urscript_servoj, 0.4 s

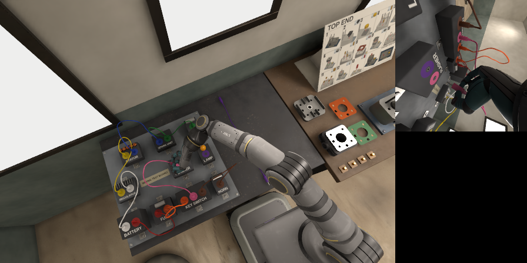R joints -17 61 6 61 -117 -75 -4, 508 364 105, 30 77 -56, -92 38 4, 2, tips 16 28 90, 16 48 92, 6 37 54. Torso joints 583. Base. Camera 287 291 901, 35 -9 -93, -41 -91 -6
servoj([-0.2970, 1.0705, 0.1094, 1.0578, -2.0386, -1.3095, -0.0743])
rq_move(249)
set_thumb([0.016, 0.028, 0.090])
set_index([0.016, 0.048, 0.092])
set_middle([0.006, 0.037, 0.054])
set_torso([0.583])
set_base([0.000, 0.000, 0.0000])

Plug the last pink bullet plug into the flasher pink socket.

servoj([-0.2621, 1.3387, 0.1573, 0.7188, -2.0706, -1.5644, -0.2533])
rq_move(255)
set_thumb([0.016, 0.032, 0.089])
set_index([0.016, 0.045, 0.090])
